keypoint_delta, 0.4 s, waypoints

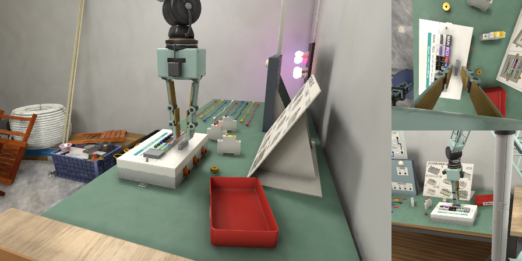R -38 239 722, 0 100 0, 94 0 -33, 30. Base. Camera 1202, 0 31 95, 100 0 0

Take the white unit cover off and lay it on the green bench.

R500527500500501500500501500 B500500500
